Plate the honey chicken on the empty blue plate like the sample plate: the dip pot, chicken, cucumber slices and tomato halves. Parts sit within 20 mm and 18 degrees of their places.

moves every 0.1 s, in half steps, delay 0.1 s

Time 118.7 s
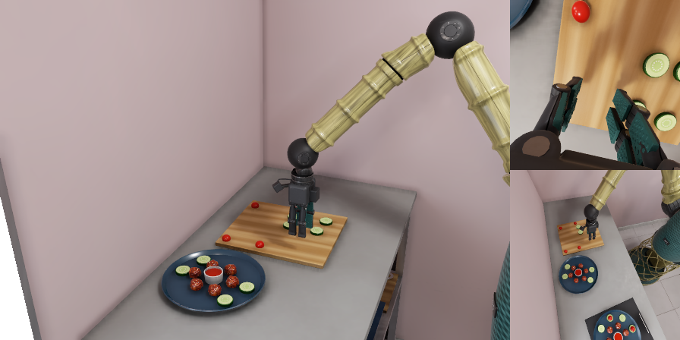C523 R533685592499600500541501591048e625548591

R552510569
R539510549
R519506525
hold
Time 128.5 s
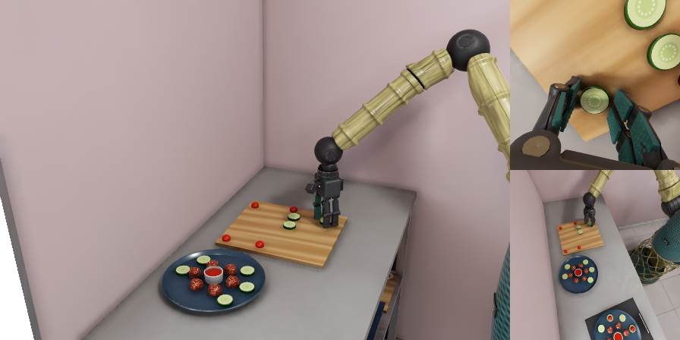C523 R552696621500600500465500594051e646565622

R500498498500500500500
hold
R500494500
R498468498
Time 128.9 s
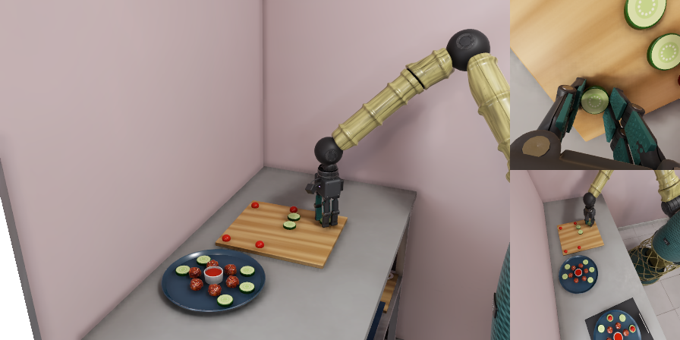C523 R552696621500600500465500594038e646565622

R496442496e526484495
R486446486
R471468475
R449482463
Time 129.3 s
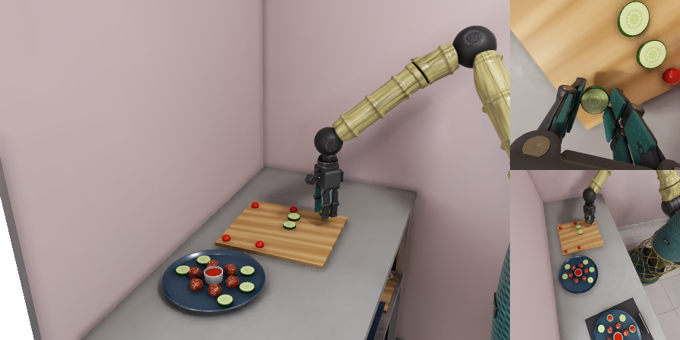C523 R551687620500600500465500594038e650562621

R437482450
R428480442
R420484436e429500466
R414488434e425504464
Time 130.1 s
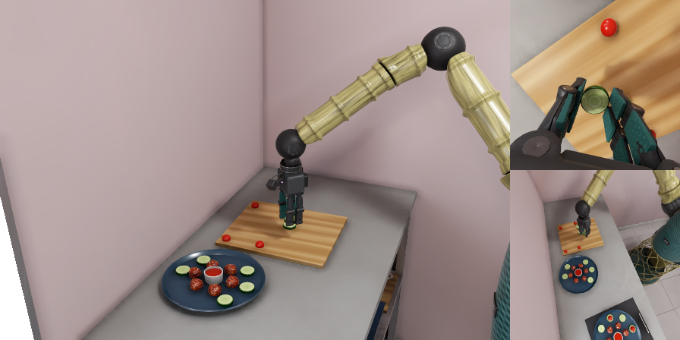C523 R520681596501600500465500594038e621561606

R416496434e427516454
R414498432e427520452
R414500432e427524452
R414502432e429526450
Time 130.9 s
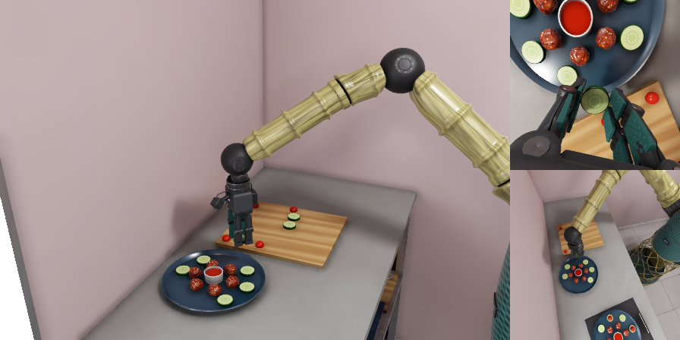C523 R483681566501600500465501594038e590571584

R414508432
R416510434
R418512434
R422514440
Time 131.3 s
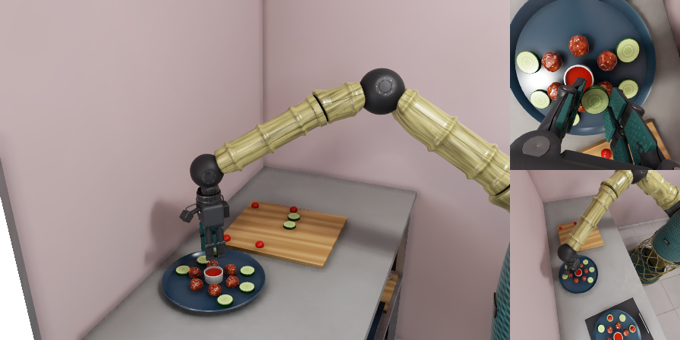C523 R465682551501600500465500594038e575581570

R429516446
R441516454
R453516463
R465514473
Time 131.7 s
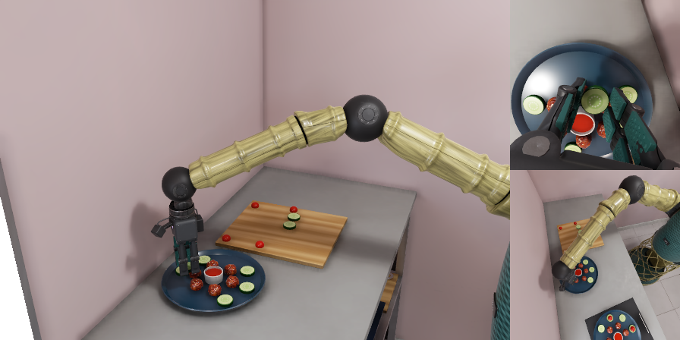C523 R450686539501600500465500594038e563595557

R474512481
R486508490
hold
hold
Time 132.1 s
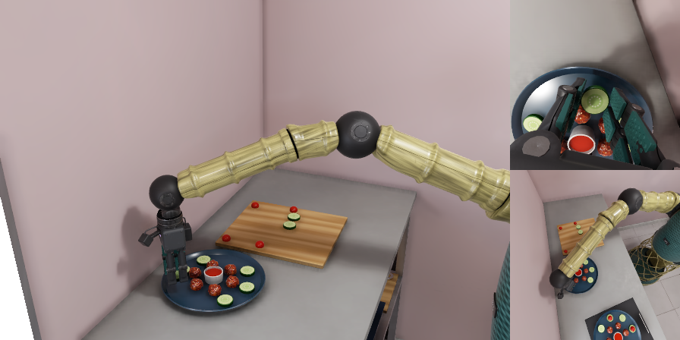C523 R444689535501600500465500594038e559602552

hold
hold
R504516502
R508532506e500510516
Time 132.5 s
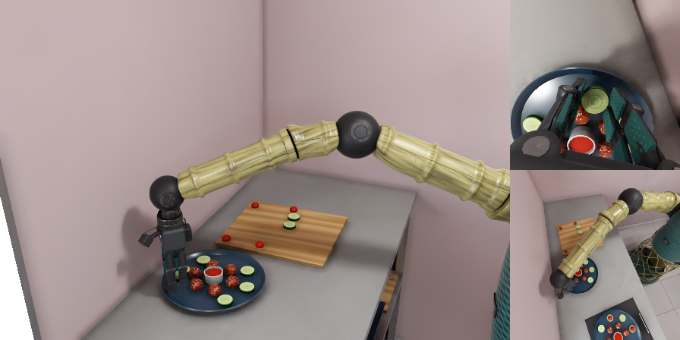C523 R444689535500600500465500594038e559602552

R508538504
R502534502
R500526498
R500516498
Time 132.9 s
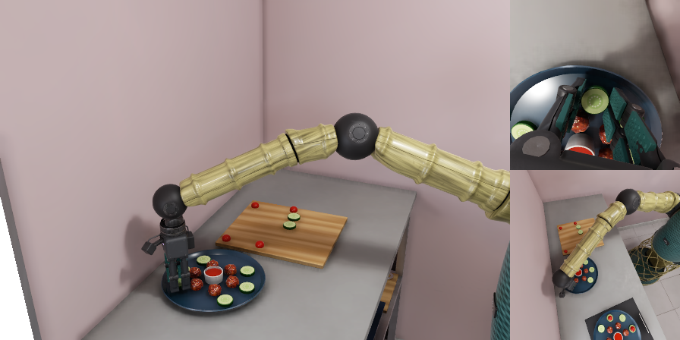C523 R445696536500600500465500594038e559604554

R502506500
hold
hold
hold
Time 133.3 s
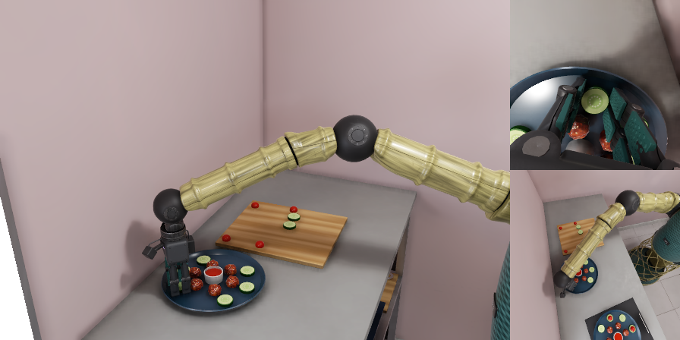C523 R445698536500600500465500594038e558605554

R500500500500500500508
hold
hold
hold
hold
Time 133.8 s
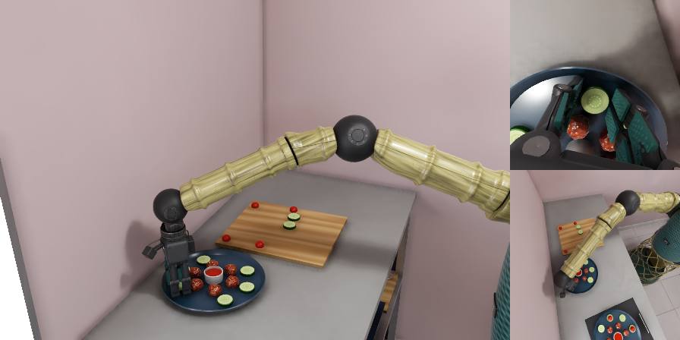C523 R445698536500600500465500594046e558605554

hold
R500468500
R502442502
R512444512500496500500
R525468527500490500500
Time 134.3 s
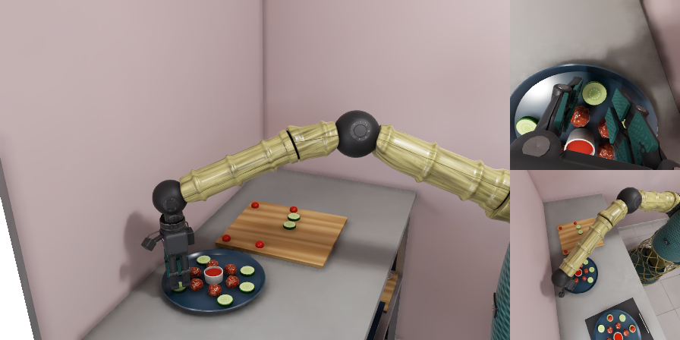C523 R446690536500600500464500593046e560602554

R539482545498486500500
R552480559498486500500
R564480570500486500500e548450571
R568482576500484500500e554452575
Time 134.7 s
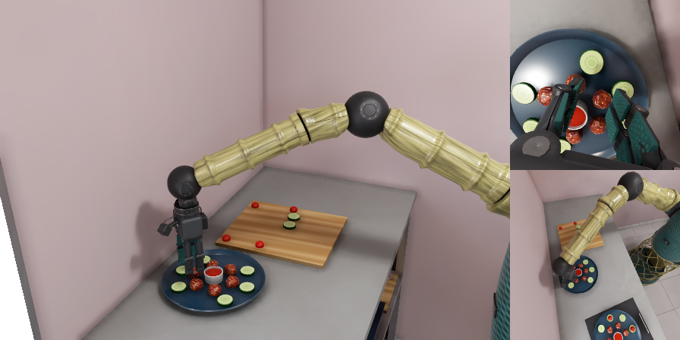C523 R455686547499600500456500590046e566592563

R570486578500484498500e556458574
R570488578500486498500
R570492578500486498500
R570492578500486498500
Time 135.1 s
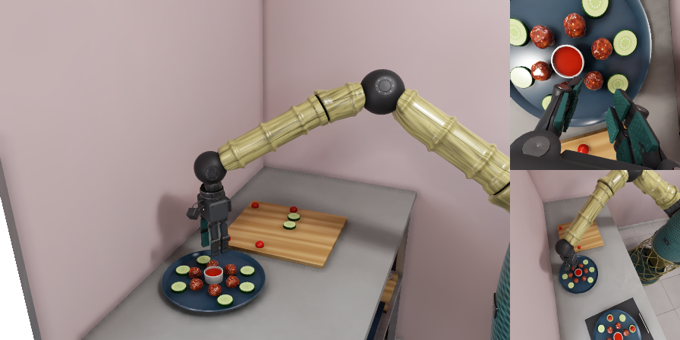C523 R469683563499600500446499584046e579582579

R572494580500486498500
R572494580500486500500e564482572
R570496578500484500500
R570498578500484498500
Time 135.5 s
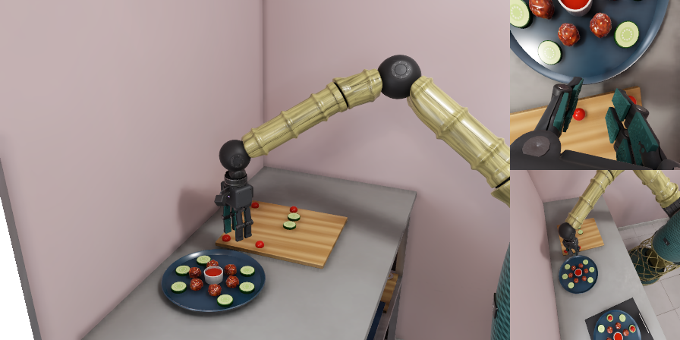C523 R485682581499600500437499578046e592576594

R570500578500486498500
R570500578500486498500
R572502580500486498500e568500562
R570504578500486500500
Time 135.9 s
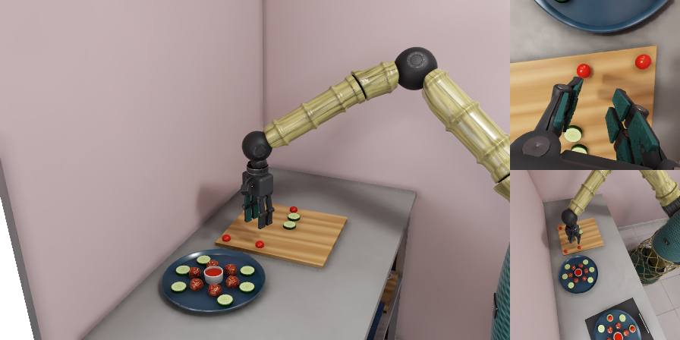C523 R501682600500600500428500569046e610574610

R570506578500484500500
R568506576500484498500
R564508570500486498500
R556510562500486500500e559516546
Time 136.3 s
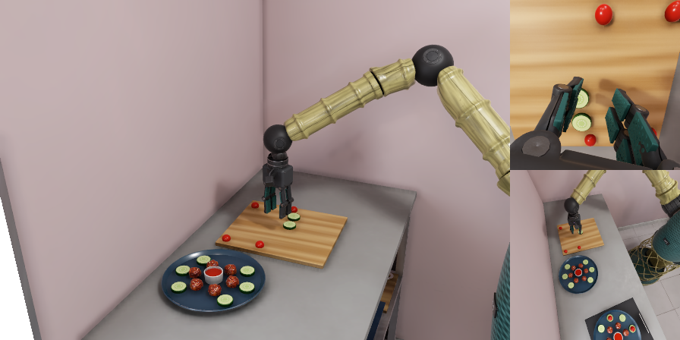C523 R516684617500600500420500560046e625575621

R549512553500484500500
R539514545500484498500
R529512531500488498500
R521510521500490498500
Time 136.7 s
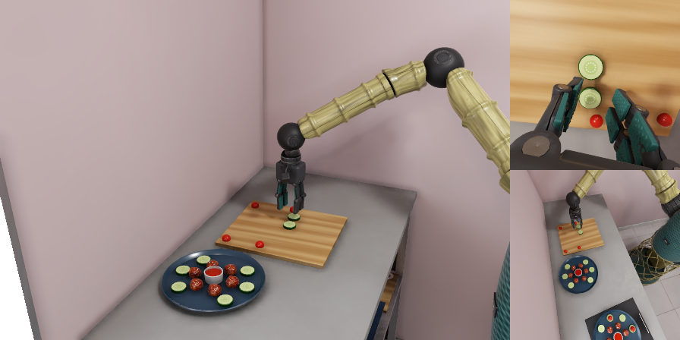C523 R524687626500600500415500552046e633578628

R512504512502494500500
R504502504
hold
hold
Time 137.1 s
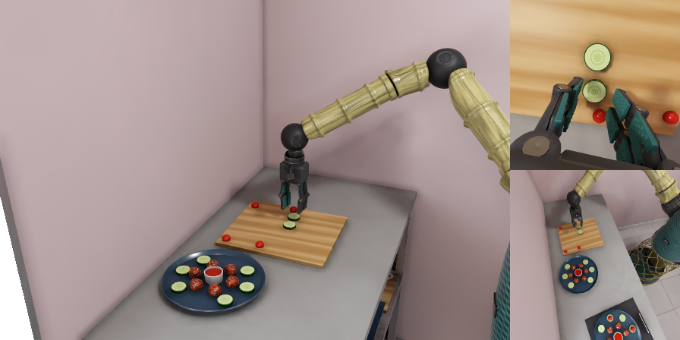C523 R526688628500600500413500549046e635579629

R500514500500500500505
R502530500
R502536498
R500532498
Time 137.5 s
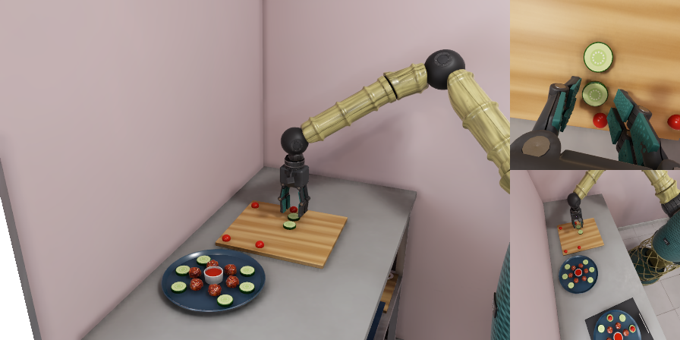C523 R526692629500600500413500549051e634580630

R500522498
R500514498e498512506
hold
hold
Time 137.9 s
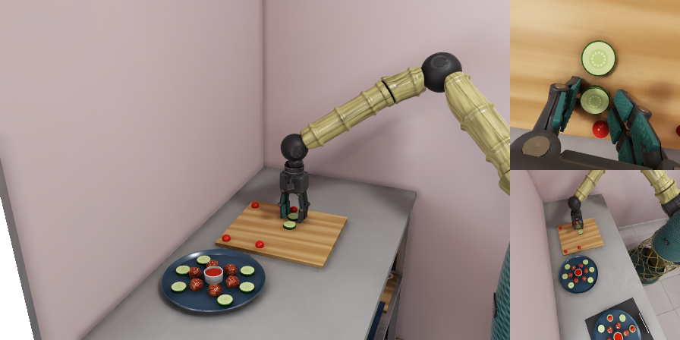C523 R526697628500600500413500549051e633582630

hold
hold
R500500500500500500485
R500500500
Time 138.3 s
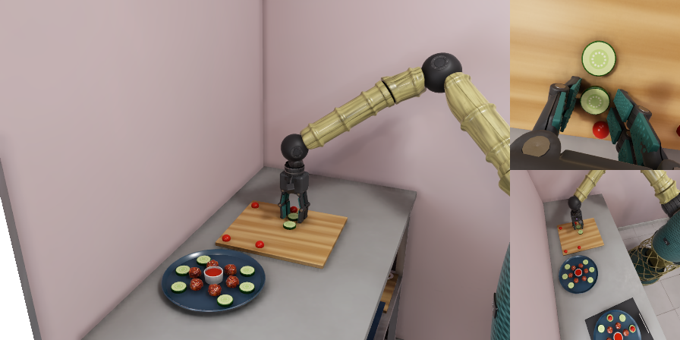C523 R526696628500600500413500549051e633583631

hold
hold
R500494498
R500468498
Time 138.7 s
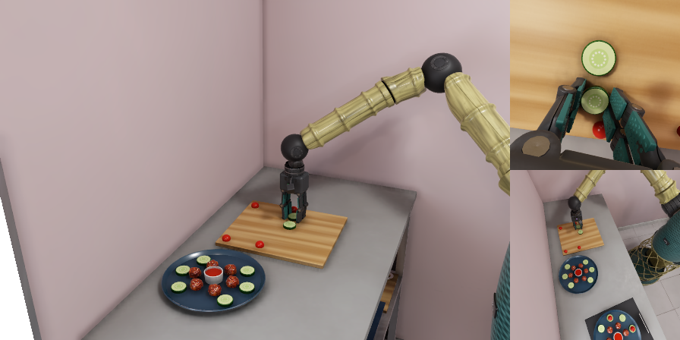C523 R526696628500600500413500549038e633583631

R496442494
R475446467
R450468441500498500500
R432486422500496498500e435492462
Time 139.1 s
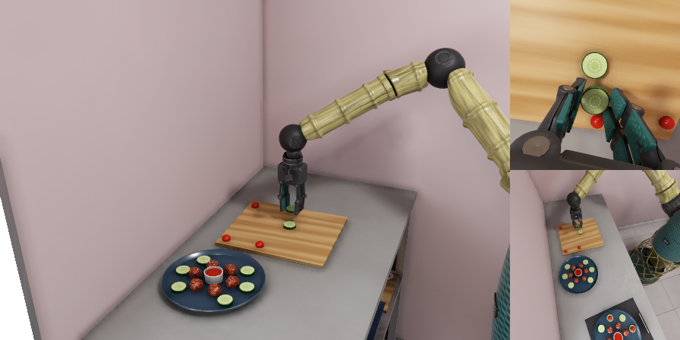C523 R523687624499600500413500549038e633579628

R428490414e427496458
R428494412500496500500e425498454
R426494412e427500452
R426498412500496502500
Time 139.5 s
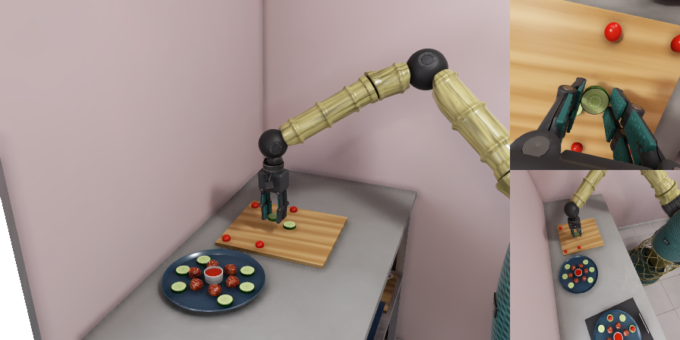C523 R508685606500600500411500546038e618577619

R428500412
R428502412500496500500
R426504410500496500500e427516444
R426508412500496502500e429522446
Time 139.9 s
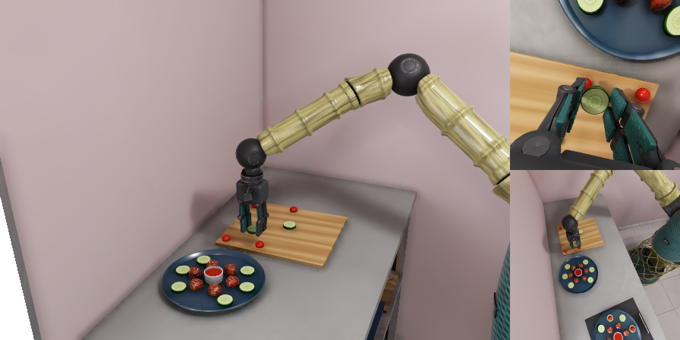C523 R492685587501600500410501544038e602578607

R430510418500496502500e433522444
R444512430e445522452
R459512451
R481506475500498502500
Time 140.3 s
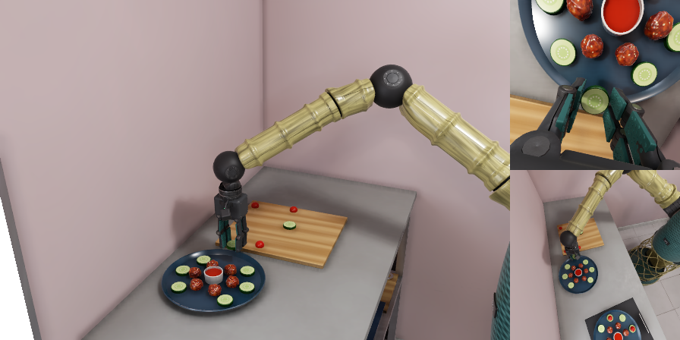C523 R478688569501600500409501542038e586584593

R494502494
hold
hold
R500516496
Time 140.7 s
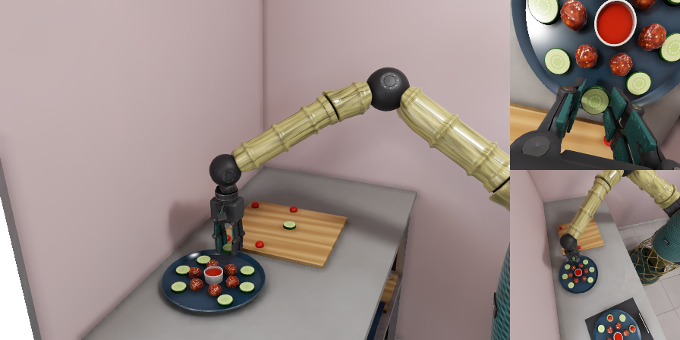C523 R477688568500600500409500541038e585584592

R500532494
R500540496
R500534498
R502524500
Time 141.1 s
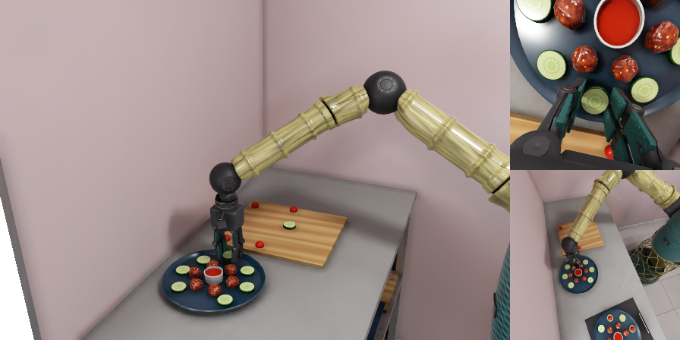C523 R477695568500600500409500541038e583586592

R500516500
hold
hold
hold
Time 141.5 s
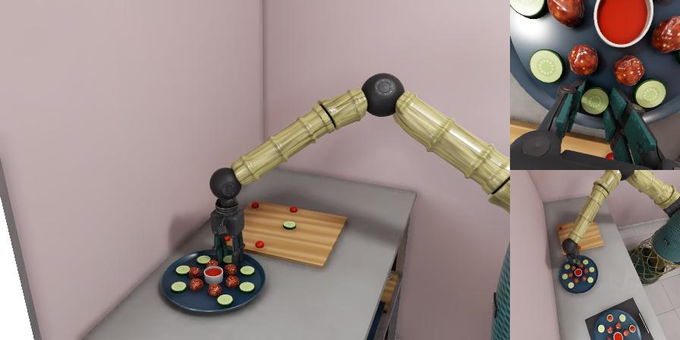C523 R477698568500600500409500541038e582588592

R502500500500500500507
hold
hold
hold
hold
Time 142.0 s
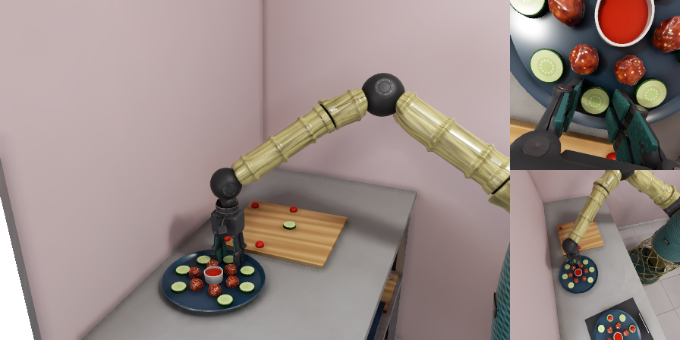C523 R477698568500600500409500541045e583588592

hold
R500468500
R504440504
R527440527e539470525
R553464553
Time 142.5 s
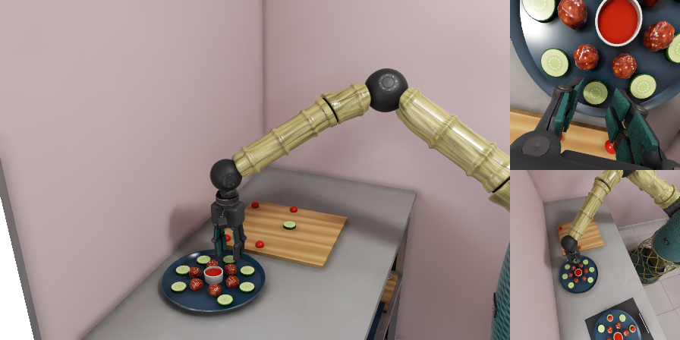C523 R478690568500600500409500541045e584585592

R570482574
R578486578
R580488578
R580492580e578488564
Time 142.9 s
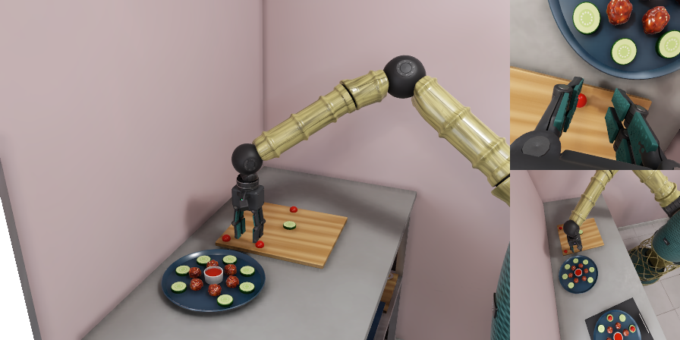C523 R495686586499600500409499541045e603577606

R580496582
R580500584
R580502582
R576506578500500498500e577504550
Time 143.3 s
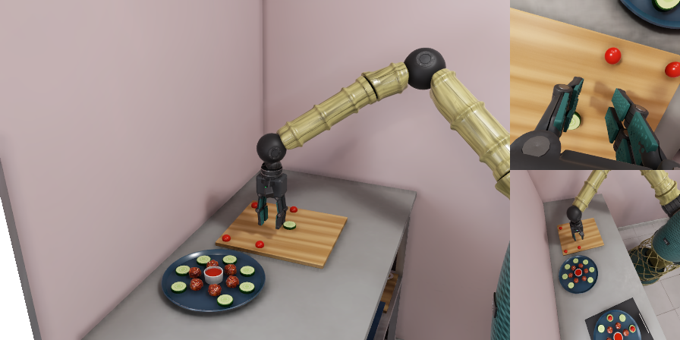C523 R510686602499600500409499541045e616576616

R562510564e561510542
R545512545
R521506521
hold
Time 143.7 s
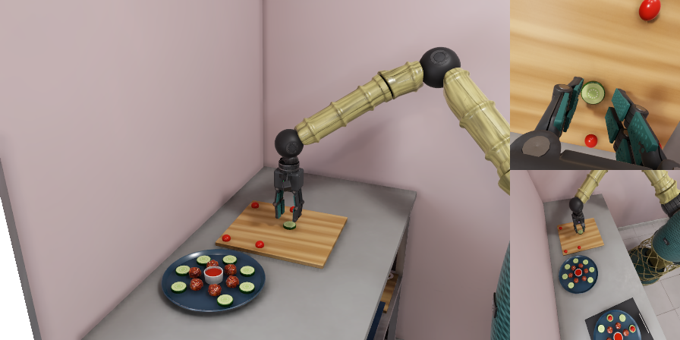C523 R522688615500600500409500541045e630578626

hold
hold
R500514500500500500506
R502530500
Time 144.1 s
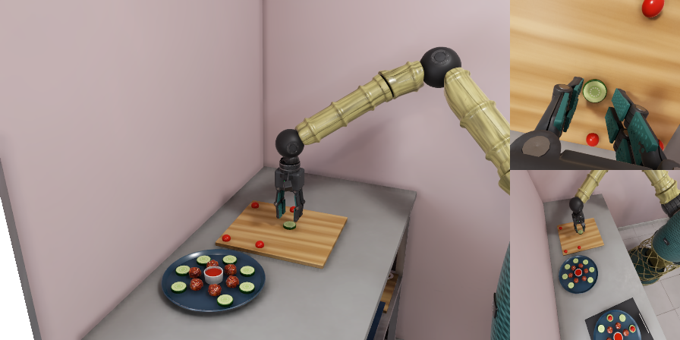C523 R522688615500600500409500541045e630577625

R502538498
R500534498
R500522498
R500512498
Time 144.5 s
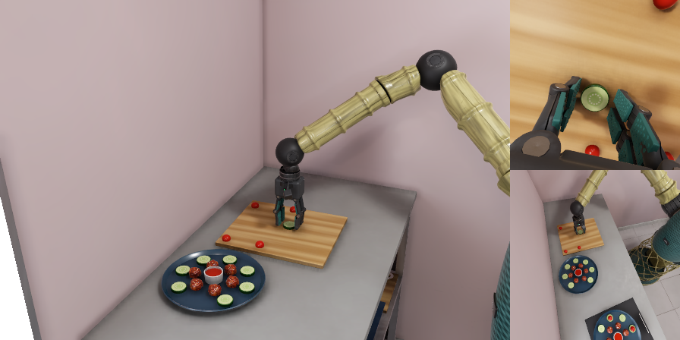C523 R522696615500600500409500541051e627580626

R502506500
hold
hold
hold
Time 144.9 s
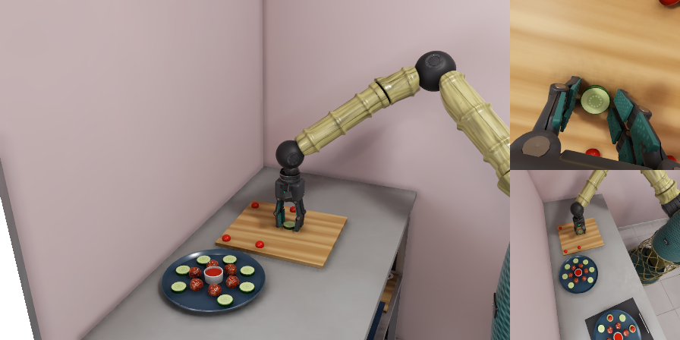C523 R522697615500600500409500541051e627580626

R500498498500500500485
hold
hold
hold
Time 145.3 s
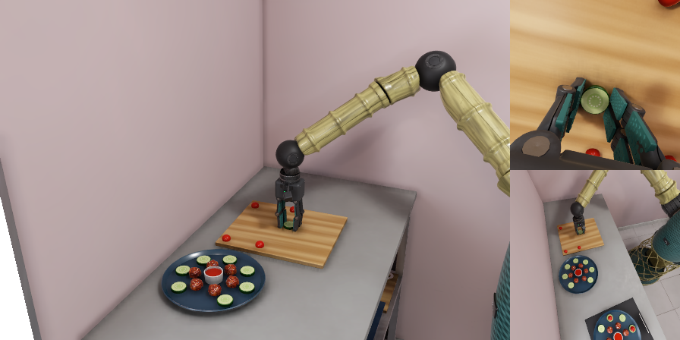C523 R522696615500600500409500541039e627580626

R500482498
R498452498e516486500
R492442490
R485460478
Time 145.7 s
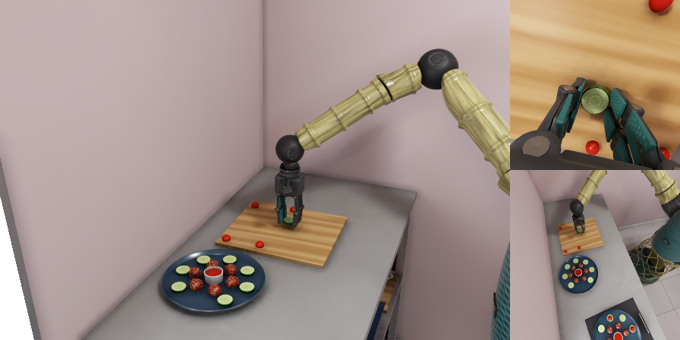C523 R522690615500600500409500541038e628579626

R471478459
R458484443
R450484429
R444486418e441494456
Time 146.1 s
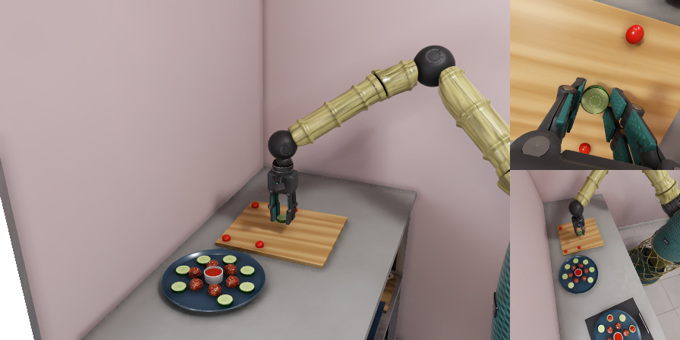C523 R515685605500600500409500541038e624575621

R438488410e437498452
R438492412e435498450
R438492412e435498446
R438494412e437502446
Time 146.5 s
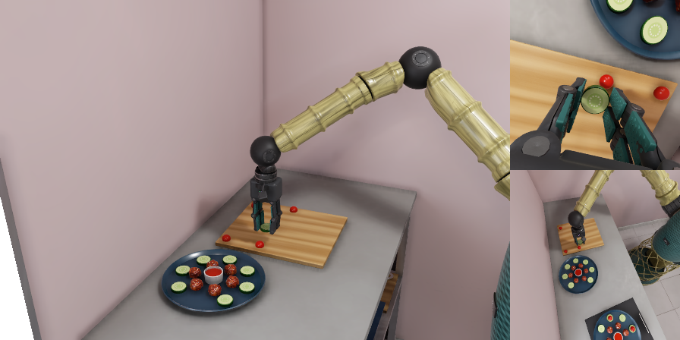C523 R502683586500600500409500541038e610574610

R438496412e437506444
R438498412e438508442
R438500412e440512440
R438502410e440516438
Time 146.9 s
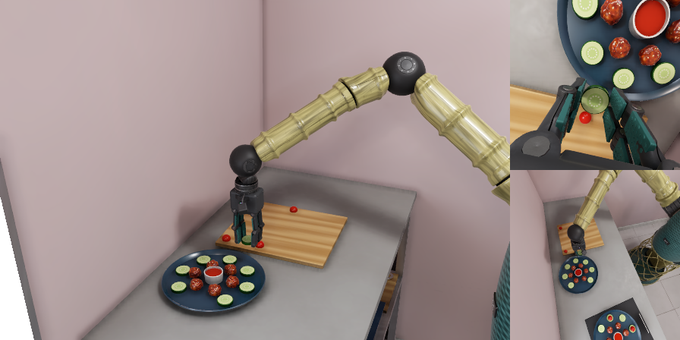C523 R488682565501600500409501541038e593576595

R438502410e442518436
R438504412e442522436
R438504412e444524434
R438506412e444528432
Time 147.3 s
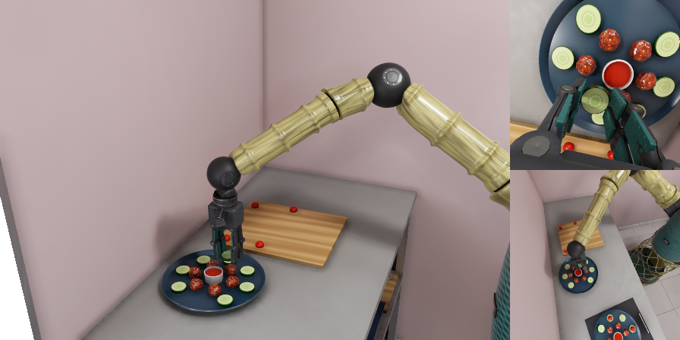C523 R476683548501600500409501541038e583579584

R442510416e446532433
R448512423e454534439
R454512435e459532445
R461512445e467528453
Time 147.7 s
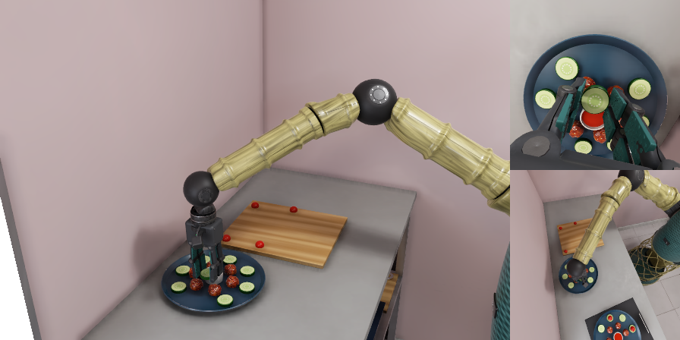C523 R464685531501600500409501541038e572586570

R469512455e473524463
R477512467e481520473
R485508480e488514484
hold
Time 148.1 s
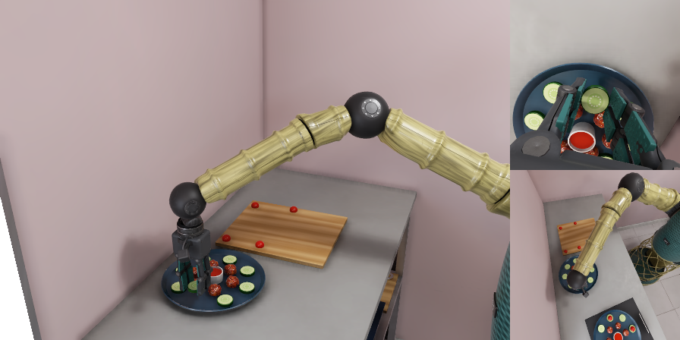C523 R458688522501600500409501541038e566592561

R500500498
hold
hold
R502516504
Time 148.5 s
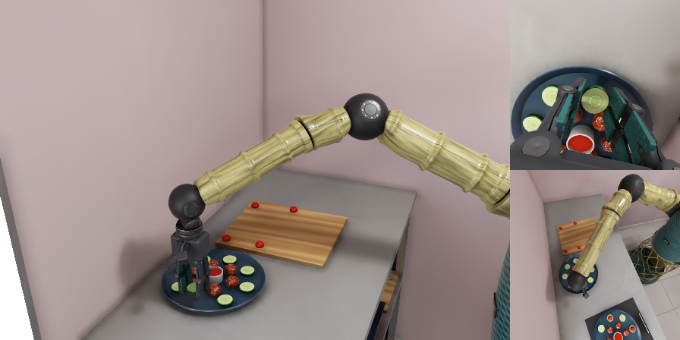C523 R458688522500600499409500541038e565593560

R504532508
R504540506502500500500
R502536502
R500526498
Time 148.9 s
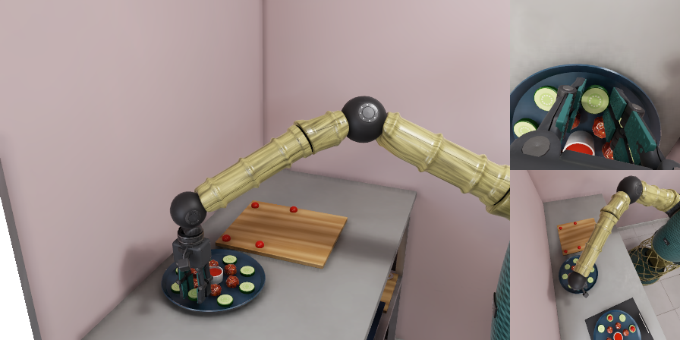C523 R458695523500600500409500541038e564594561

R500516500
hold
hold
hold
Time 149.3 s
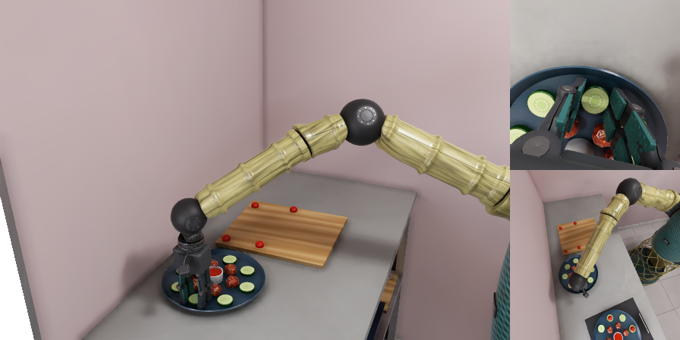C523 R458698523500600500409500541038e563596560

R500500500500500500507
hold
hold
hold
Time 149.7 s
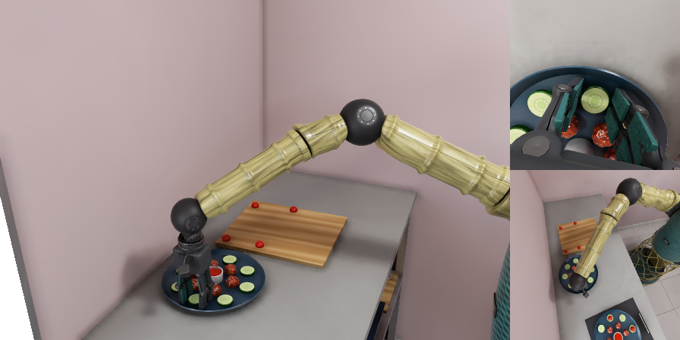C523 R458698523500600500409500541045e563596560

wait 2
R500468500
R502440506500502500500
R509442536500512500500e523470525
R516466570500524500500e527476545
